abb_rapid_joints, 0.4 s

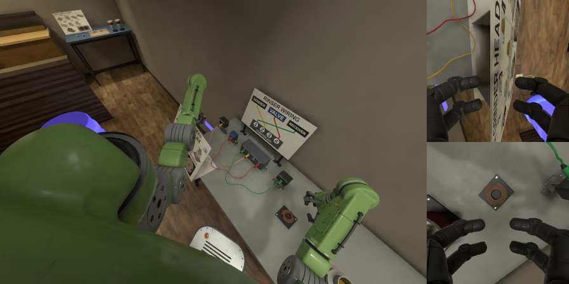R joints 13 -13 39 91 110 160 77, 433 -274 179, 0 0 -100, 94 34 0, 31, tips 18 -24 131, 18 23 131, -18 24 131, -18 -24 130. L joints 23 29 50 22 44 -141 -1, 551 442 256, -20 10 -97, -84 49 22, 44, tips 19 30 131, 18 -30 131, -18 -30 131, -18 30 131. Torso joints 836. Base. Camera 100 38 875, 52 30 -80, 50 -87 0
T_ROB_R: MoveAbsJ [12.6,-12.6,38.7,91.3,109.6,160.0,76.8], vmax, fine, tool0;
T_ROB_R: g_MoveTo 31.1;
T_ROB_R: Set_thumb [18.2,-23.7,130.5];
T_ROB_R: Set_index [18.4,23.5,131.0];
T_ROB_R: Set_middle [-18.4,23.9,130.7];
T_ROB_R: Set_ring [-18.4,-23.9,130.4];
T_ROB_L: MoveAbsJ [22.8,29.5,49.5,22.3,43.9,-140.5,-1.4], vmax, fine, tool0;
T_ROB_L: g_MoveTo 43.8;
T_ROB_L: Set_thumb [18.6,29.5,130.7];
T_ROB_L: Set_index [18.4,-30.3,131.0];
T_ROB_L: Set_middle [-18.4,-30.0,131.1];
T_ROB_L: Set_ring [-18.4,30.3,131.1];
Set_torso [836.4];
Set_base [0.0,0.0,0.0];

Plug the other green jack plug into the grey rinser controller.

T_ROB_R: MoveAbsJ [12.6,-12.5,38.7,91.2,109.6,160.0,76.8], vmax, fine, tool0;
T_ROB_R: g_MoveTo 31.2;
T_ROB_R: Set_index [18.4,22.9,130.8];
T_ROB_R: Set_middle [-18.4,24.0,130.7];
T_ROB_R: Set_ring [-18.4,-24.0,130.3];
T_ROB_L: MoveAbsJ [22.1,30.6,41.3,23.5,35.3,-135.7,-4.4], vmax, fine, tool0;
T_ROB_L: g_MoveTo 30.8;
T_ROB_L: Set_thumb [18.6,22.1,130.8];
T_ROB_L: Set_index [18.4,-22.6,130.7];
T_ROB_L: Set_middle [-18.4,-22.4,130.8];
T_ROB_L: Set_ring [-18.4,22.7,130.8];
Set_base [0.0,-0.1,0.0];
